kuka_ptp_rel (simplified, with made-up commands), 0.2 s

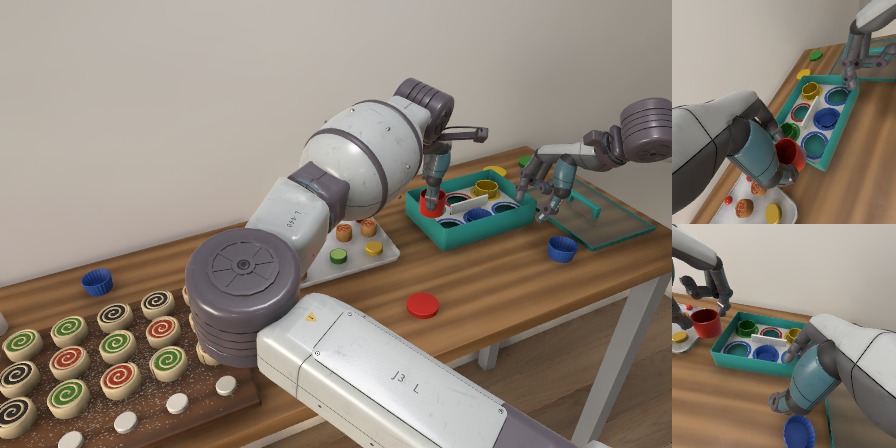R joints 118 66 -67 129 -115 77 -95, 684 -198 105, 11 37 -92, 97 -25 1, 38, tips 22 18 153, 22 99 155, 9 54 92. L joints 141 34 -92 98 89 -61 25, 789 -29 132, -1 0 -100, -74 68 1, 29, tips 22 -23 154, 22 -91 155, 9 -54 85. Torso joints 292. Camera 103 527 676, 73 -36 -58, -47 -88 -5

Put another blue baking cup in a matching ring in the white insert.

R: PTP_REL {A1 -2.75, A2 7.81, A3 0.67, A4 2.80, A5 6.57, A6 -8.66, A7 -11.14}
L: PTP_REL {A1 -2.14, A2 -6.86, A3 1.69, A4 -9.24, A5 4.70, A6 0.50, A7 -11.39}
L: GRIP(14.2)
